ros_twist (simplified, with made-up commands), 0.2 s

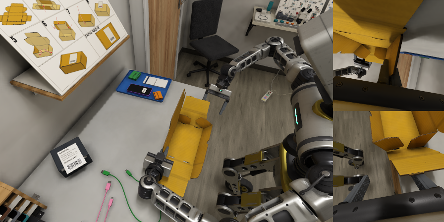R 381 -161 72, 11 58 -81, 99 4 16, 95. L 523 145 57, 2 -94 -33, 100 1 4, 2. Base. Camera 410 526 770, 20 -63 -75, -94 -35 5

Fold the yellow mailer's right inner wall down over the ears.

right_twist: {linear: {x: -0.020, y: 0.124, z: 0.056}, angular: {x: -0.27, y: -0.34, z: -0.37}}
right_gripper: {position: 0.095}
left_twist: {linear: {x: 0.000, y: 0.000, z: 0.000}, angular: {x: 0.00, y: 0.00, z: 0.00}}
left_gripper: {position: 0.000}
cmd_vel: {linear: {x: 0.000, y: 0.000}, angular: {z: 0.00}}
